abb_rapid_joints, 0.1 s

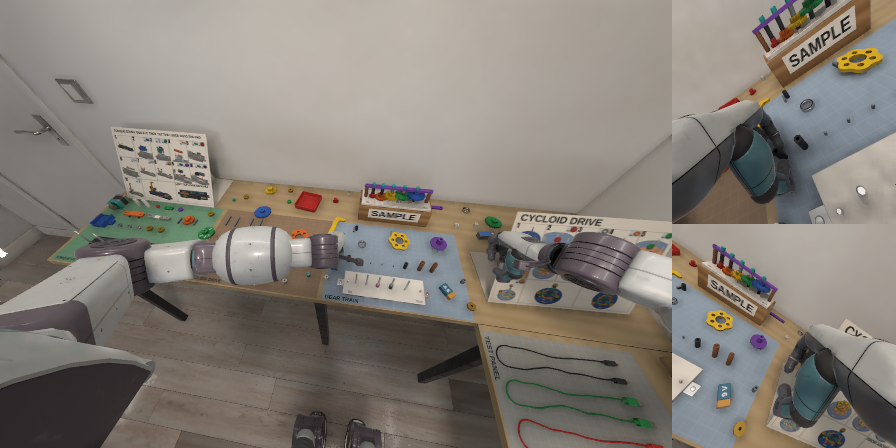R joints 77 86 -92 130 37 -51 65, 502 -381 150, 0 0 -100, 100 0 0, 10, tips 24 37 133, 26 80 135, 9 54 93. L joints 55 42 -82 116 14 -77 81, 554 74 -2, 0 0 -100, -100 -2 0, 9, tips 24 -37 133, 26 -79 134, 9 -54 93. Torso joints 555. Base. Head 9 50. Camera 123 11 711, 64 10 -76, 15 -99 0
T_ROB_R: MoveAbsJ [76.9,85.9,-92.2,130.3,37.0,-50.6,64.5], vmax, fine, tool0;
T_ROB_R: g_MoveTo 10.0;
T_ROB_R: Set_thumb [23.8,36.7,133.4];
T_ROB_R: Set_index [26.0,79.8,134.9];
T_ROB_R: Set_middle [8.6,54.4,92.8];
T_ROB_L: MoveAbsJ [55.4,42.0,-81.9,116.3,13.9,-76.6,81.1], vmax, fine, tool0;
T_ROB_L: g_MoveTo 9.4;
T_ROB_L: Set_thumb [23.9,-36.8,132.9];
T_ROB_L: Set_index [26.2,-79.1,134.1];
T_ROB_L: Set_middle [8.6,-54.1,92.7];
Set_torso [554.9];
Set_base [0.0,0.0,0.0];
Set_head [8.5,49.8];

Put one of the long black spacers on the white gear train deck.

T_ROB_R: MoveAbsJ [77.0,85.9,-92.2,130.3,37.1,-50.6,64.5], vmax, fine, tool0;
T_ROB_R: Set_thumb [23.9,36.7,133.5];
T_ROB_R: Set_index [26.0,80.0,134.8];
T_ROB_R: Set_middle [8.6,54.7,92.4];
T_ROB_L: MoveAbsJ [55.3,41.9,-81.9,116.1,13.8,-76.5,81.1], vmax, fine, tool0;
T_ROB_L: g_MoveTo 10.1;
T_ROB_L: Set_thumb [23.9,-36.4,133.2];
T_ROB_L: Set_index [26.2,-80.3,136.1];
T_ROB_L: Set_middle [8.6,-54.2,92.9];
Set_base [0.0,-0.1,0.0];
